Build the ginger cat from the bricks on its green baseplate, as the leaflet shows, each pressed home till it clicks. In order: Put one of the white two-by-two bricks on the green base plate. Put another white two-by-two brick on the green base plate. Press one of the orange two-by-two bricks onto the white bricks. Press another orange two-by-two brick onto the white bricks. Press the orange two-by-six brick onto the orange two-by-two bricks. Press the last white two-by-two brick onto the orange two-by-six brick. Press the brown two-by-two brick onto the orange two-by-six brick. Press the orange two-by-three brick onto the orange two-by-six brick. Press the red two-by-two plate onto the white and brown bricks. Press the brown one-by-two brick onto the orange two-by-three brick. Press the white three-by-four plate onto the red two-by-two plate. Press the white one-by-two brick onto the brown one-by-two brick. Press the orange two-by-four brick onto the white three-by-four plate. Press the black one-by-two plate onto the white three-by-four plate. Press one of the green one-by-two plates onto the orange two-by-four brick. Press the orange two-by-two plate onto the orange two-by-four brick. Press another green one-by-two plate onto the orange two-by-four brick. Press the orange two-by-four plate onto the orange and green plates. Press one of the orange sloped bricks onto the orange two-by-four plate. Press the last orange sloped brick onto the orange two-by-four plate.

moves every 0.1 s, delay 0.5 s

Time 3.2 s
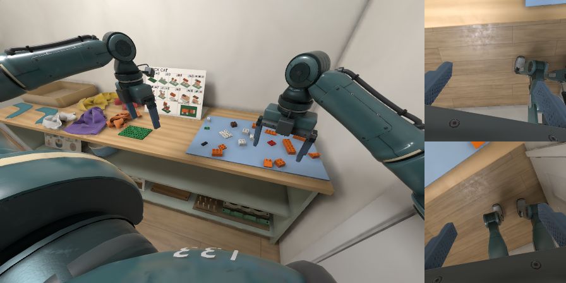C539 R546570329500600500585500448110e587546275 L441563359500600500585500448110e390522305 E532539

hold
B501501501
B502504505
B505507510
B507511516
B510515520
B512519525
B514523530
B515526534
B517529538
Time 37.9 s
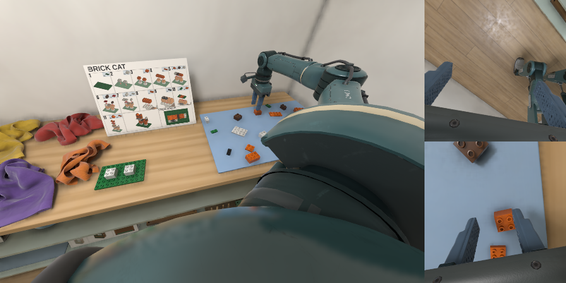C546 R555601414499600500477500597046e579540343 L363562205500600501571500570110e403521143 E456546

R500501500
R500506500
R500511500
R500513501
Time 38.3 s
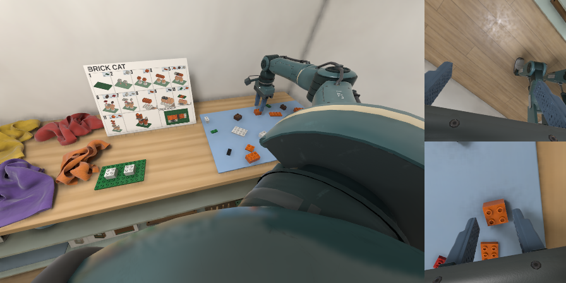C546 R559605417500600500477500597046e576542344 L363562205500600501571500570110e403521143 E456546

R500512501
R500510500
R500507500
R500504500
hold
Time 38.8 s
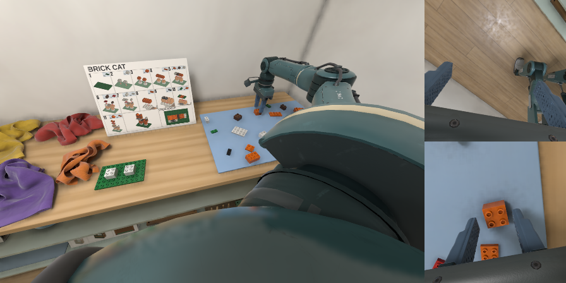C546 R560607417500600500477500597046e576542344 L363562205500600501571500570110e403521143 E456546

hold
R500500500500500500460
R500500500500500500460
R500500500500500500460
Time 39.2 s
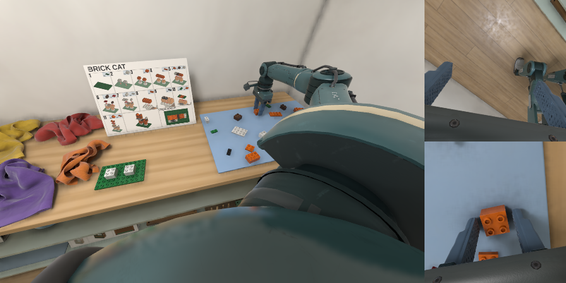C546 R560612417500600500477500597046e575544345 L363562205500600501571500570110e403521143 E456546

R500500500500500500467
hold
hold
hold
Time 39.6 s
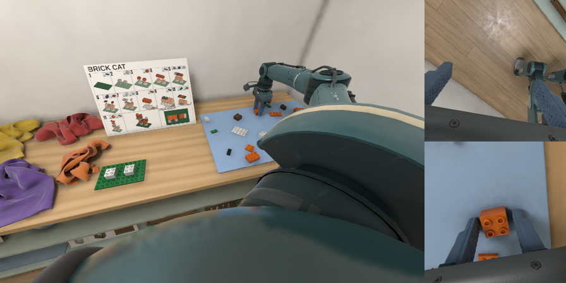C546 R559612417500600500477500597043e575544345 L363562205500600501571500570110e403521143 E456546

hold
R500490500
R500481500
R501477500
R500479500
R500487500
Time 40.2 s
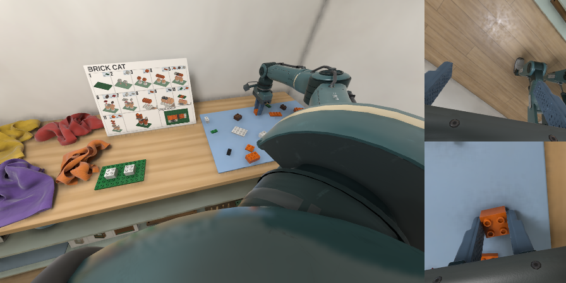C546 R559612417500600500477500597031e575544345 L363562205500600501571500570110e403521143 E456546

hold
hold
hold
R493495496
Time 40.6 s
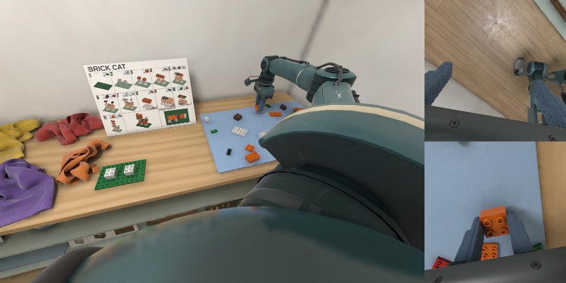C546 R560605417500600500477500597031e576542344 L363562205500600501571500570110e403521143 E456546

R485490491
R473490483
R462495477
R456499472
R454500471
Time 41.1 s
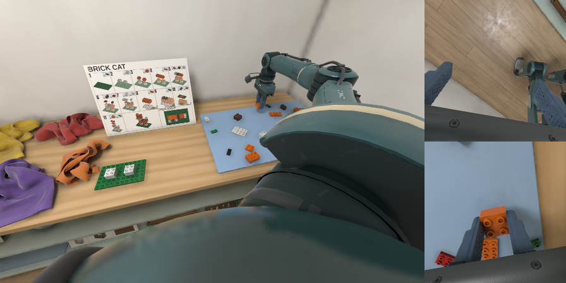C546 R560602417500600500477500597031e576541344 L363562205500600501571500570110e403521143 E456546

R453500471
R453500471
R453500470e493499506
R453500470e490499507
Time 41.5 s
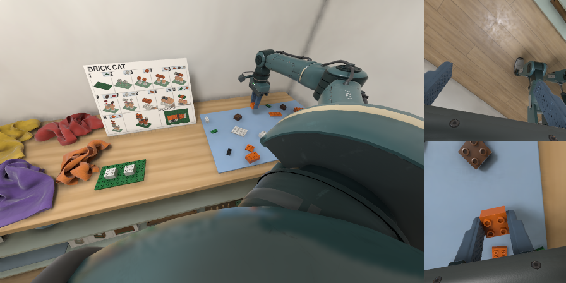C546 R549599410501600501477500597031e580540342 L363562205500600501571500570110e403521143 E456546

R452500471500500501500e485499510
R453501471 Le501498500
R453500471
R452500470
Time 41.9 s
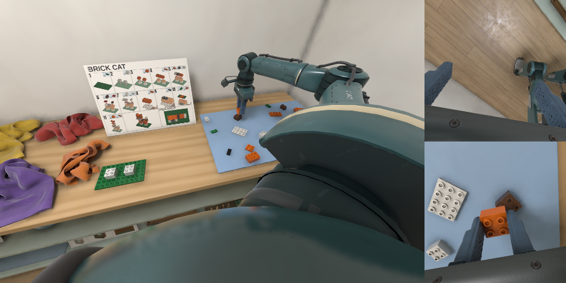C546 R530599398501600500477500597031e580541342 L363562205500600500571500570110e403521143 E456546

R453500471
R452500470
R453500470
R454500471
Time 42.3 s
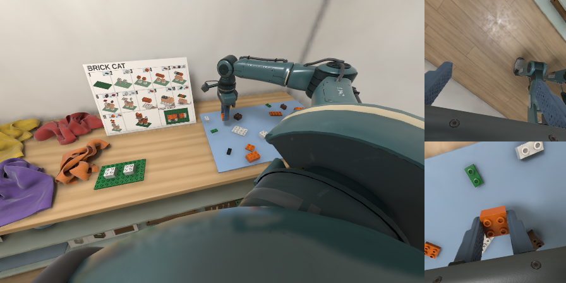C546 R510598385500600500477500597031e574540346 L363561205500600500571500570110e403520143 E456546

R453500470e459499509
R453500471
R453500471
R452500470
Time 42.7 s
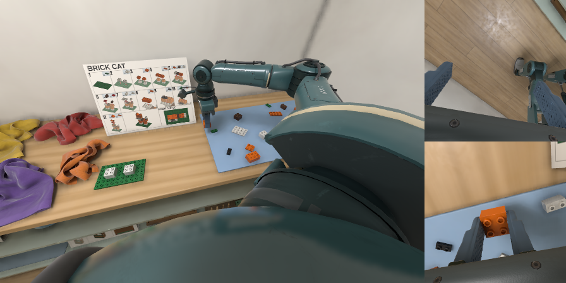C546 R490598372500600500477500597031e562541351 L363561205500600500571500570110e403520143 E456546

R453500471
R453500470500499501500
R453500470e452500492
R453500471e453498489
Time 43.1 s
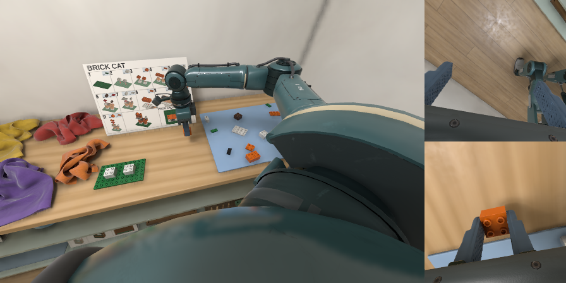C546 R470598359501600500477500597031e545541354 L363561205500600501571500570110e403520143 E456546

R453500471
R454500471
R453499470
R453500470
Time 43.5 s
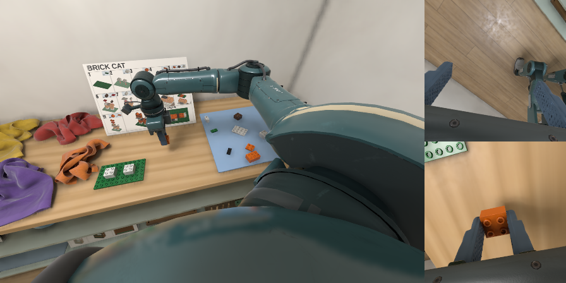C546 R451598346501600500476500597031e525543353 L363561205500600500571500570110e403520143 E456546

R456502472
R460506475e463500471
R474512484
R486515492
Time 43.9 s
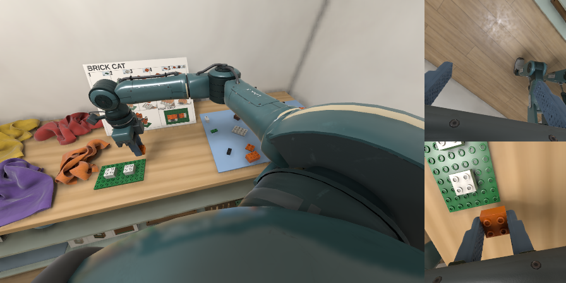C546 R431598333500600500476500597031e504543347 L363561205500600500571500570110e403520143 E456546

R496512499
hold
hold
hold
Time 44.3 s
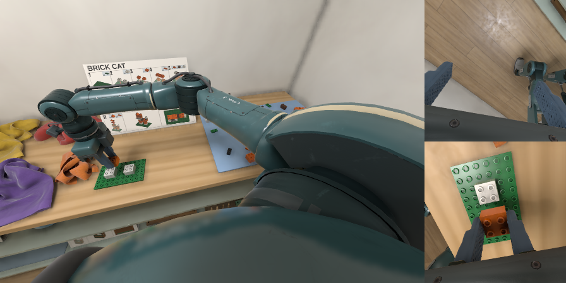C546 R412600321501600500476501597031e486544335 L363561205500600500571500570110e403520143 E456546

R500501500
R499502499
R498503499
R498503500
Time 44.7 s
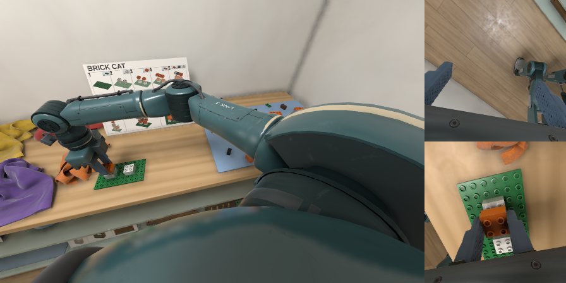C546 R409604319500600500476500597031e483546331 L363561205500600500571500570110e403520143 E456546

R498504501
R499504500
R499505500
R500507500
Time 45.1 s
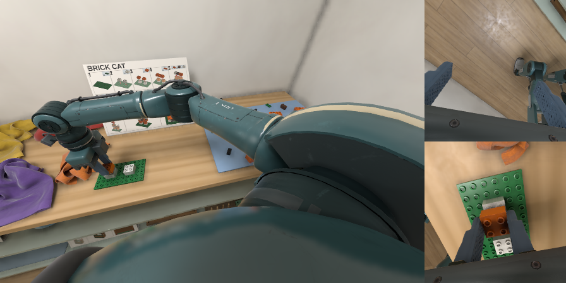C546 R409605319500600500476500597031e483546331 L363561205500600501571500570110e403520143 E456546

R500509500
R500511500
R500509500
hold
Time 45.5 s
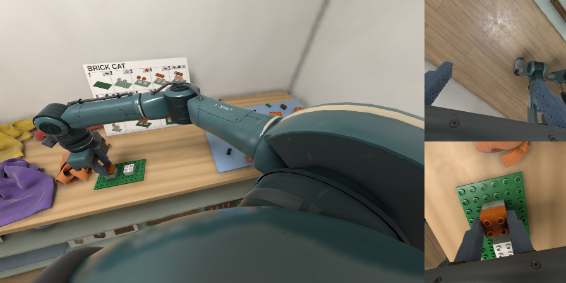C546 R408606319500600500476500597031e482547330 L363561205500600501571500570110e403520143 E456546

R500505500
R500501500
R500500500
hold
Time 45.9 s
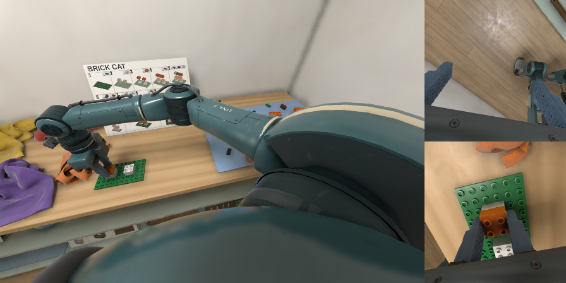C546 R407607319500600500476500597031e481547330 L363561205500600501571500570110e403520143 E456546

hold
R500500500500500500514
R500500500500500500510
hold
hold
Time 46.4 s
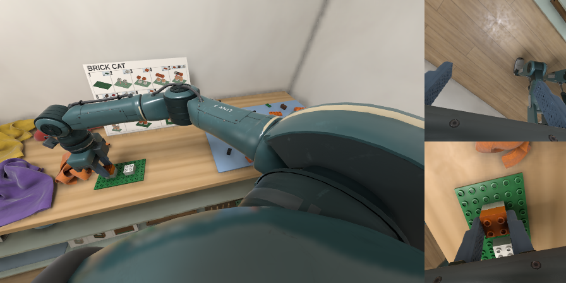C546 R408607319500600500476500597031e482547330 L363561205500600501571500570110e403520143 E456546

hold
hold
R500490500
R503480501500500500505
R517477503500499500500
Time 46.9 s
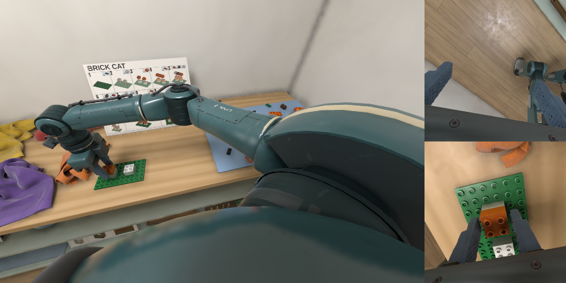C546 R408607319500600500476500597041e482547330 L363561205500600501571500570110e403520143 E456546

R533482506500497500500e530490527
R546489509500496500500e540493532
R553496510500495500500e548497532
R556500511500495499500
R557501511499495499500
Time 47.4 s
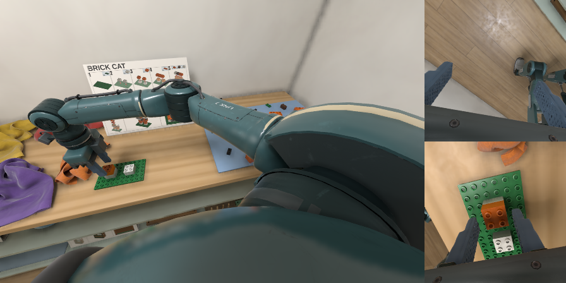C546 R409602319500600500476500597046e482545331 L363561205500600501571500570110e403520143 E456546

R557501510499494499500
R556501510500494499500
R556501511500495499500
R555501511499495499500e555498507
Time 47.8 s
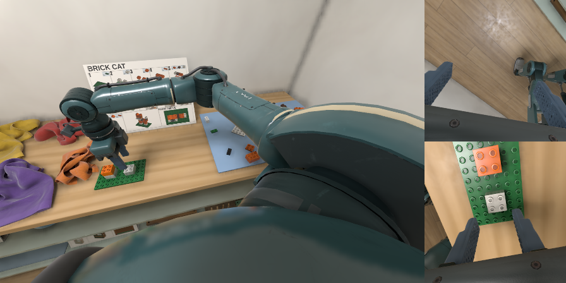C546 R428598323499600501470499595046e498543344 L363561205500600501571500570110e403520143 E456546

R557501510499495499500e558496503
R556501510500495499500e560496499
R556501510500495499500e559497493 Le501498500
R556501511500494499500e561498488
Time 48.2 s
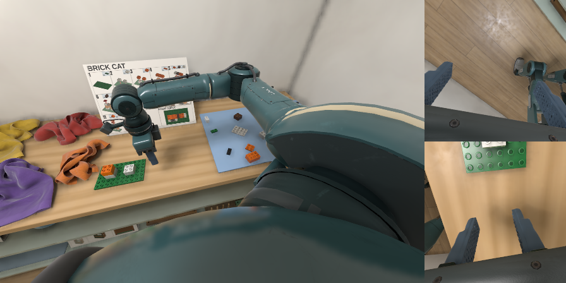C546 R452598328499600501462499593046e520543352 L363561205500600501571500570110e403520143 E456546

R556500511500494500500e562494482
R557501510500495499500
R556501510500495499500
R556501510499495499500
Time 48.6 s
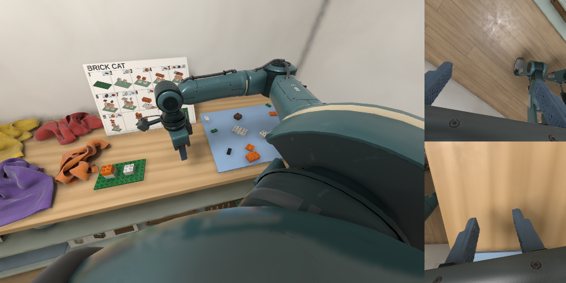C546 R475597333500600500456499590046e544541354 L363560205500600501571500570110e403520143 E456546

R555500511499495499500
R556500511500495500500
R555501510500495500500
R555501510500495499500
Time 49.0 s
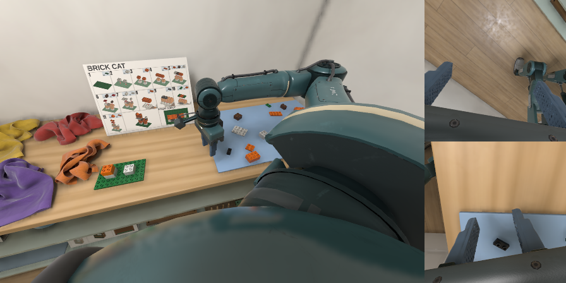C546 R499598337500600501449499586046e571540347 L363561205500600501571500570110e403519143 E456546

R556500510500495499500e531494451
R556500510500495499500e524496453
R555500511500494500500e520496454
R555501510500494499500e515495459
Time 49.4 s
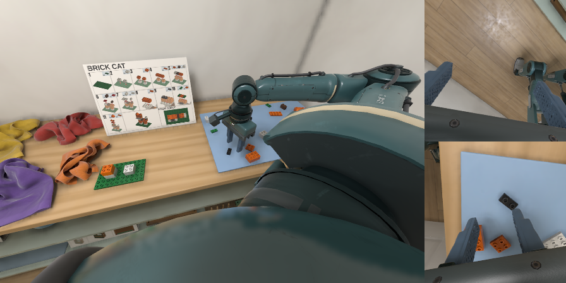C546 R522598342499600500442500582046e594537330 L363561205500600501571500570110e403519143 E456546

R556500510500495499500e511497463
R556500510500495499500
R555501510500495500500
R555500510500494500500
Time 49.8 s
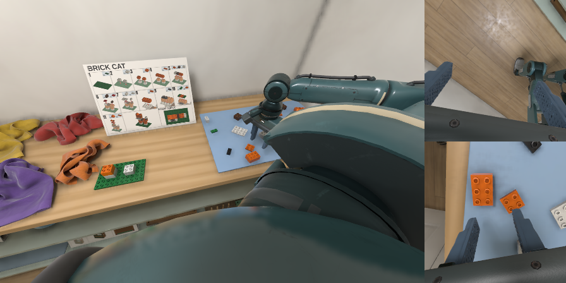C546 R546598347500600500436500577046e608534309 L363561205500600501571500570110e403519143 E456546

R555500510500494499500e503501482
R555501510500495499500
R552504510500495499500
R545508509500496500500
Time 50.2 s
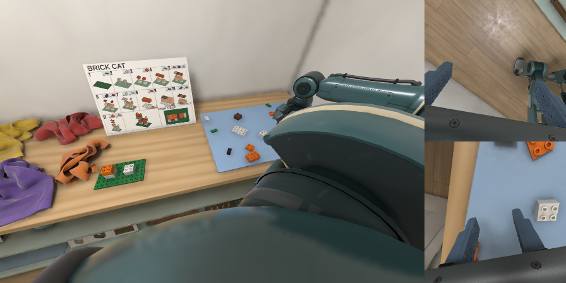C546 R569599352500600500431500572046e613533293 L363561205500600501571500570110e403519143 E456546

R532512506501497500500
R518514503501498499500
R508510501
hold
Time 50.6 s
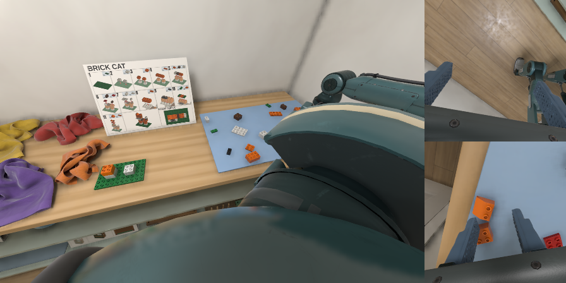C546 R593599356500600499425500566046e615533286 L363561205500600501571500570110e403519143 E456546

R500500500500500500500
hold
R499501500
R499506501
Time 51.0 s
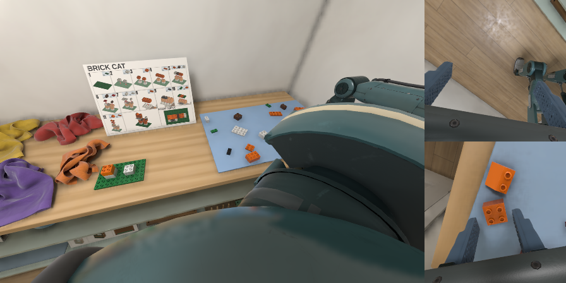C546 R604604358500600500423500563046e615533286 L363561205500600501571500570110e403520143 E456546

R499511501
R499513501
R499512500e500506502
R500510500
R500507500
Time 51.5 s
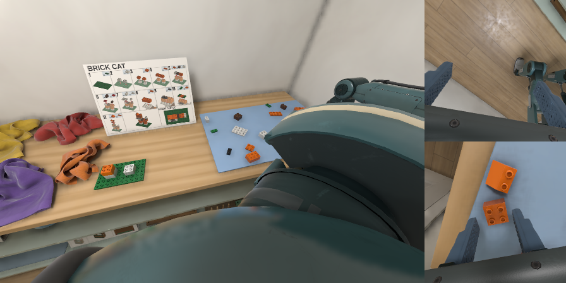C546 R605605359500600500423500563046e615534286 L363561205500600501571500570110e403519143 E456546

R500503500
R500501500
hold
R500500500500500500460
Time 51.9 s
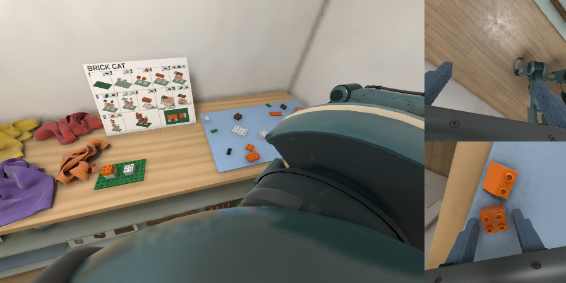C546 R604610359500600500423500563046e615535287 L363561205500600501571500570110e403519143 E456546

R500500500500500500460
R500500500500500500460
hold
hold
hold
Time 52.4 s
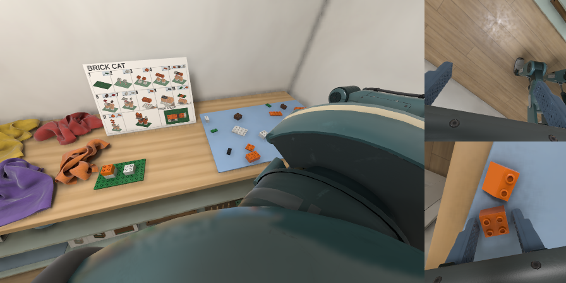C546 R604611359500600500423500563046e615536287 L363561205500600501571500570110e403519143 E456546

hold
hold
R500491500
R500481500
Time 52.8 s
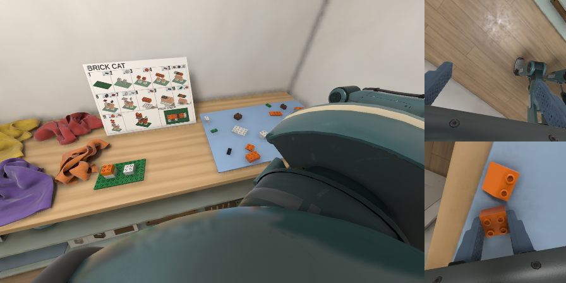C546 R604611359500600500423500563031e615536287 L363561205500600501571500570110e403519143 E456546

R500477500
R500480500
R499488500
R499495500
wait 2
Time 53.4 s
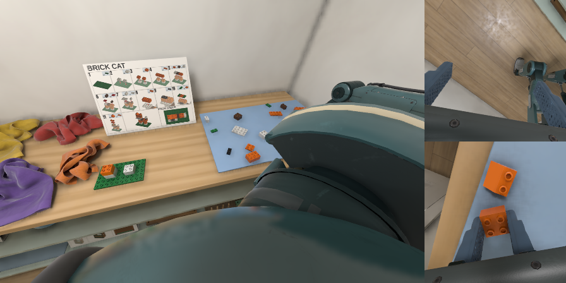C546 R604606359500600500423500563031e615534286 L363561205500600501571500570110e403519143 E456546

R495493499500501500500
R486486497500502500500
R470486495500503500500e500498499
R456492492500504500500e500499501
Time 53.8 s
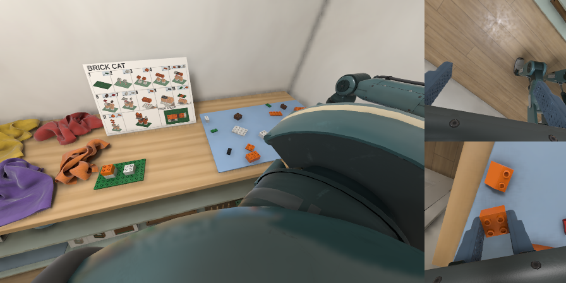C546 R604602359500600500423500563031e615533286 L363561205500600501571500570110e403519143 E456546

R446497491500505500500e499499508
R444500490500506501500e498500513
R444500490500506501500e498501516
R444500490500506501500e497502521
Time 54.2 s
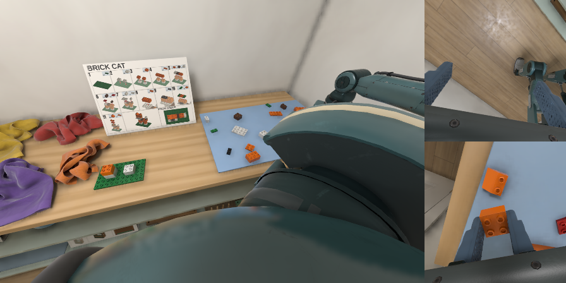C546 R600598358500600500424500565031e615532285 L363561205500600501571500570110e403519143 E456546

R443500490499506500500e495504529
R443500490499506500500
R443500490500505501500
R444500490500505501500
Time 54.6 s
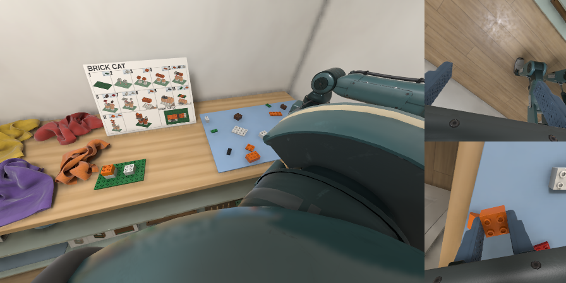C546 R578597354500600500429500571031e614532288 L363561205500600500571500570110e403519143 E456546

R444500490500506501500
R443500490500506501500
R443500490500506500500
R444500490500506500500
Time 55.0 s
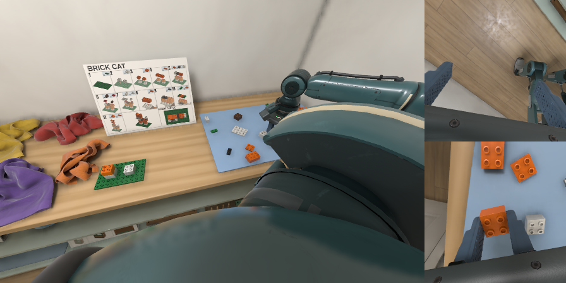C546 R554597349501600500435501576031e612533300 L363561205500600500571500570110e403520143 E456546

R444500490500506501500
R444500490500506501500
R443500489500506501500
R444500489500506500500e443506535
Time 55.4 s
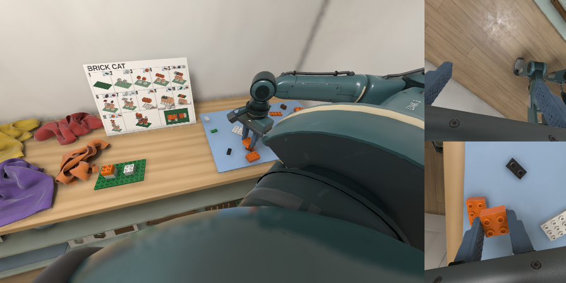C546 R530597344500600500442500581031e603535319 L363561205500600500571500570110e403519143 E456546

R444500489500506500500e440504529
R444499490500506501500e439503522
R443500489500506501500
R444500490500506501500
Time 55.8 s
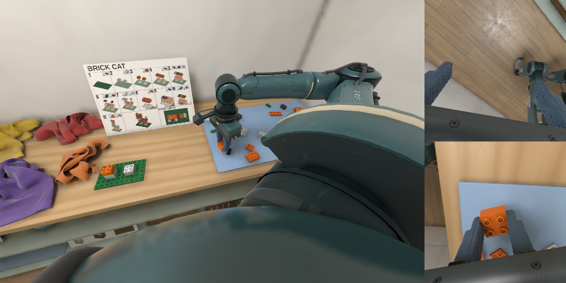C546 R506597339500600500449500586031e584539339 L363561205500600500571500570110e403519143 E456546

R444500490500505501500
R444500490500505501500
R444499489500506501500
R444499490500506501500e445499492
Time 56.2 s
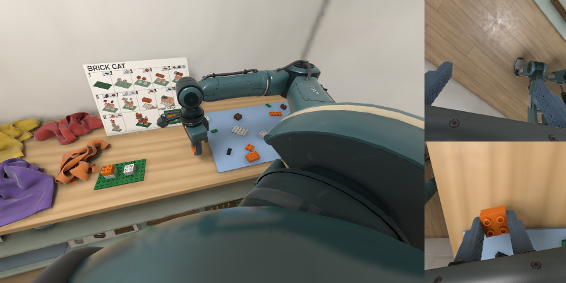C546 R482597334501600500457500590031e558542352 L363561205500600500571500570110e403520143 E456546

R444500491501505501500e446496488
R444501490501505501500
R449504491500505500500
R455508493500505501500
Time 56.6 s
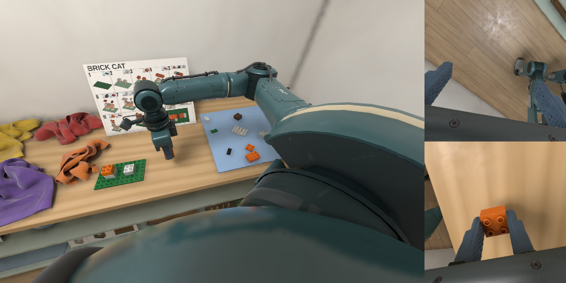C546 R458597330501600500464501593031e532544354 L363561205500600500571500570110e403520143 E456546

R471516496
R488520499
R498514501
hold
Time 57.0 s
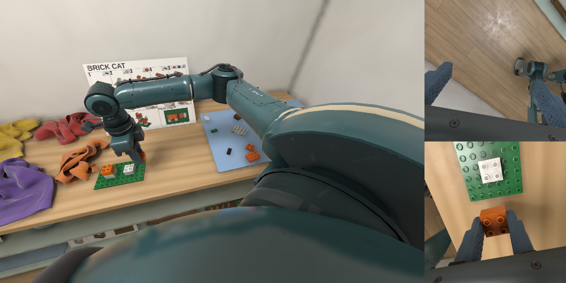C546 R435597325501600500472500596031e509543349 L363561205500600500571500570110e403520143 E456546

hold
hold
R500502500500501500500
R499504500
